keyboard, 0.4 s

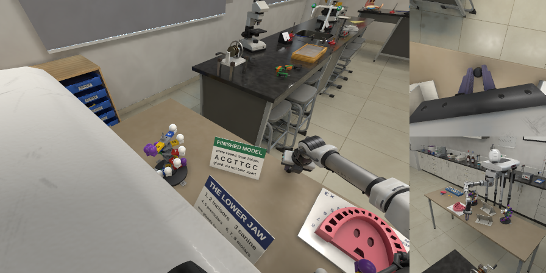R 373 639 480, 10 94 33, 94 2 -33, 19. Base. Head 44 43. Camera 661, 0 68 73, 100 0 0

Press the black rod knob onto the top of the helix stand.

> a11 r48 s16 x2
